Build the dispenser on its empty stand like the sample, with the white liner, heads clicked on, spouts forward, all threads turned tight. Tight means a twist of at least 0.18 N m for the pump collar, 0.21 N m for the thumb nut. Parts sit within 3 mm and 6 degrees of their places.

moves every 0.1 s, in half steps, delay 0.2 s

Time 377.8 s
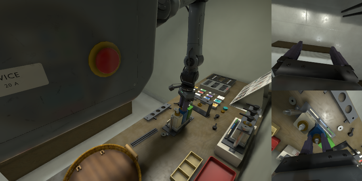C530 R569620409500600500487500599030e561475413 L384590402500600500423500436094e397564317

R500504500
hold
hold
R500502500500546500500
R499504502500592500500
R499504502500608500500
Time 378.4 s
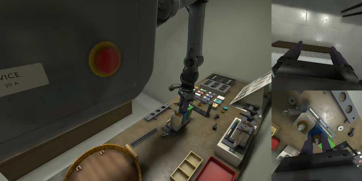C530 R569620409500600500501500600030e561475413 L384590402500600500423500436094e397564317

R502504501500608500500
R502504501502608501500
R500504500501610498500
R500504500501610498500
R502504501500610500500
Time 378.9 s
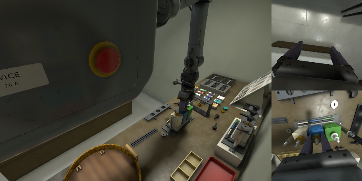C530 R569620409500600500591500541030e564475410 L384590402500600500423500436094e397564317

R502502501500608500500
R502504501501610498500
R500504500501610498500
R502504501500610500500
R502504501500608500500
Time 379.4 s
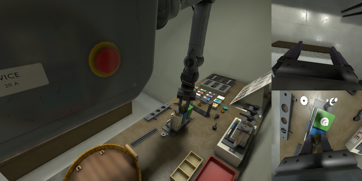C530 R570621409500600500587500451030e566475408 L384590402500600500423500436094e397564317

R500504500501608498500
R501504498501610498500
R501504498500610500500
R500502500500608500500
R500504500500608500500
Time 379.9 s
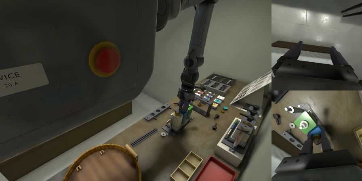C530 R570621409500600500502500400030e568475406 L384590402500600500423500436094e397564317

R500504500500610500500
R500502500500610500500
R500504500500610500500
R500504500500608500500
R500502500500608500500
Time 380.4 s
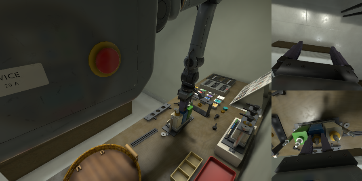C530 R570621409500600500415500448030e570475403 L384590402500600500423500436094e397564317

R500504500501602498500
R500502500501562498500
R500502500502522501500
hold
hold
